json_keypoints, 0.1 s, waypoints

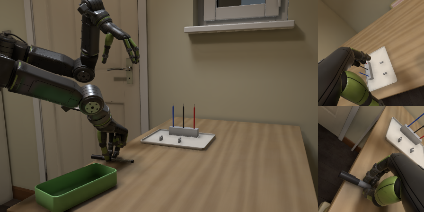R 544 89 16, -1 0 -100, 15 99 0, 7, tips 16 34 124, 24 56 126, 7 57 125, -10 43 56, -22 42 51. L 510 263 312, 0 0 -100, -100 0 0, 96, tips 15 12 123, 21 -106 124, 4 -106 125, -13 -107 122, -28 -104 102. Base. Camera 923 -678 317, -27 95 -17, 96 27 -2
{"right": {"points": [545.4, 89.3, 135.6, 541.7, 75.9, 15.6, 545.8, 102.9, 15.6], "thumb": [15.6, 34.4, 124.1], "index": [24.4, 56.2, 126.0], "middle": [6.7, 57.2, 125.1], "ring": [-9.9, 43.3, 55.7], "little": [-21.8, 41.7, 50.6]}, "left": {"points": [510.7, 263.6, 432.1, 452.4, 263.4, 312.3, 568.4, 263.5, 311.9], "thumb": [15.0, 12.0, 123.1], "index": [21.1, -105.6, 124.2], "middle": [4.0, -106.2, 125.3], "ring": [-12.6, -106.9, 121.5], "little": [-28.2, -104.4, 102.2]}, "base": [0.0, 0.0, 0.000]}

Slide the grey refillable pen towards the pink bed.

{"right": {"points": [551.2, 97.2, 133.6, 548.3, 87.4, 13.6, 551.5, 107.2, 13.6], "thumb": [17.0, 44.2, 121.1], "index": [23.0, 50.5, 124.0], "middle": [6.1, 54.1, 123.8], "ring": [-10.0, 43.5, 55.6], "little": [-21.0, 40.9, 51.3]}, "left": {"points": [511.6, 263.0, 431.8, 453.3, 262.8, 311.9, 569.3, 262.9, 311.7]}, "base": [-4.4, -7.6, 0.000]}
